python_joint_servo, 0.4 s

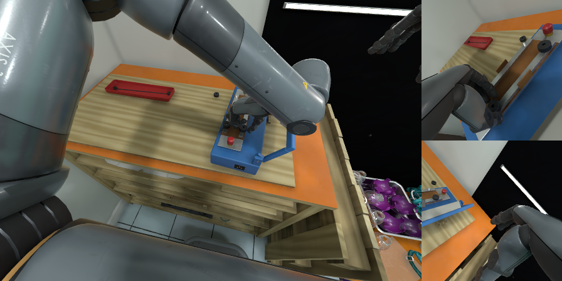R joints 46 92 -9 118 95 -85 28, 522 -304 320, 0 0 -100, 97 26 0, 96, tips 17 -13 122, 29 106 123, 6 107 125, -18 107 121. L joints 126 28 -106 110 108 -89 160, 473 -22 113, 0 0 -100, -41 -91 0, 27, tips 17 -25 123, 25 -69 125, 6 -69 124, -13 -40 67. Torso joints 595. Base. Camera 123 13 482, 59 12 -80, 19 -98 0
right.servo_j([0.810, 1.602, -0.164, 2.052, 1.663, -1.477, 0.486])
right.gripper.move(0.096)
right.move_thumb(0.017, -0.013, 0.122)
right.move_index(0.029, 0.106, 0.123)
right.move_middle(0.006, 0.107, 0.125)
right.move_ring(-0.018, 0.107, 0.121)
left.servo_j([2.205, 0.483, -1.842, 1.915, 1.880, -1.562, 2.785])
left.gripper.move(0.027)
left.move_thumb(0.017, -0.025, 0.123)
left.move_index(0.025, -0.069, 0.125)
left.move_middle(0.006, -0.069, 0.124)
left.move_ring(-0.013, -0.040, 0.067)
torso.move(0.595)
base.move(0.000, 0.000, 0.000)

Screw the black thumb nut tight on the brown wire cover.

right.servo_j([0.807, 1.603, -0.162, 2.051, 1.664, -1.475, 0.484])
right.move_index(0.029, 0.106, 0.124)
left.servo_j([2.199, 0.458, -1.836, 1.866, 1.931, -1.591, 2.827])
left.move_index(0.025, -0.069, 0.124)
